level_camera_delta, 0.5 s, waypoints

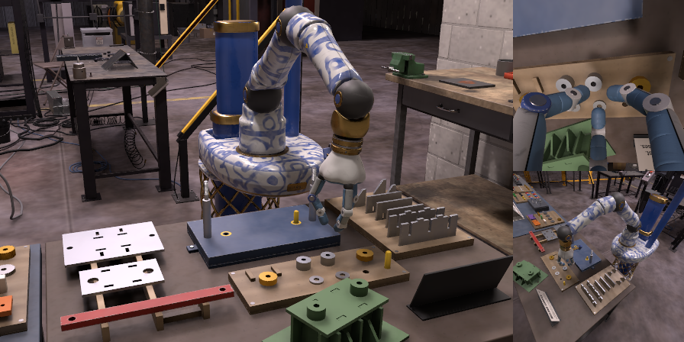R 160 461 1016, -10 99 -2, 95 9 -30, 24, tips 0 -20 146, 17 10 146, -17 10 147. Base. Camera 1388, 0 33 94, 100 0 0

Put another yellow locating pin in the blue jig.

R601509467490530510499t500500500i500500500m500500500 B500500500
